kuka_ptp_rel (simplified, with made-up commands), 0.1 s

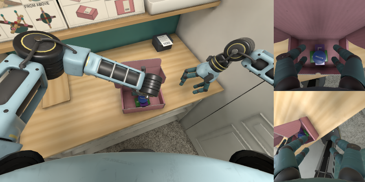R joints 47 70 -53 112 -86 78 -31, 427 -246 180, 0 37 -93, -40 -85 -34, 58, tips 19 -37 131, 19 37 131, -19 37 131, -19 -37 131. L joints 88 5 -113 101 -124 78 25, 441 -33 118, 47 7 -88, 15 -99 0, 69, tips 19 43 131, 19 -42 131, -19 -42 131, -19 42 131. Torso joints 823. Base. Head 0 60. Camera 121 -2 647, 50 0 -86, 0 -100 0

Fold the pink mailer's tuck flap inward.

R: PTP_REL {A1 -0.72, A2 -0.12, A3 -0.07, A4 -0.34, A5 0.27, A6 -1.39, A7 2.79}
R: GRIP(52.7)
R: SET_thumb({thumb_x 0.0, thumb_y 2.8, thumb_z 0.0})
R: SET_index({index_x 0.0, index_y -4.2, index_z 0.0})
R: SET_middle({middle_x 0.0, middle_y -3.7, middle_z 0.0})
R: SET_ring({ring_x 0.0, ring_y 3.7, ring_z 0.0})
L: PTP_REL {A1 0.28, A2 1.48, A3 1.07, A4 1.93, A5 0.23, A6 0.98, A7 3.14}
L: GRIP(59.4)
L: SET_thumb({thumb_x 0.0, thumb_y -2.6, thumb_z 0.0})
L: SET_index({index_x 0.0, index_y 2.7, index_z 0.0})
L: SET_middle({middle_x 0.0, middle_y 2.7, middle_z 0.0})
L: SET_ring({ring_x 0.0, ring_y -3.2, ring_z 0.0})
